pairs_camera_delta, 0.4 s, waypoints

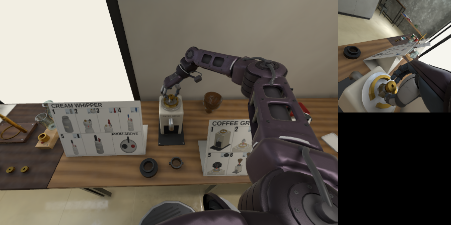R 10 -80 658, 1 63 78, -98 17 -13, 32, tips 12 17 104, 20 62 105, 5 62 105, -8 34 56, -18 33 50. Base. Head -22 51. Camera 727, 0 -63 -78

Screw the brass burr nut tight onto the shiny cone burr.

position x=-1 y=+0 z=+0 rotation rx=-0.1 ry=-12.8 rz=-15.9 grip=+1 thumb thumb_x=+0 thumb_y=-1 thumb_z=+0 middle middle_x=+0 middle_y=+0 middle_z=+0 ring ring_x=+0 ring_y=+0 ring_z=+0 little little_x=+0 little_y=+0 little_z=-1 | base forward=+0 left=+0 turn_left=+0.0
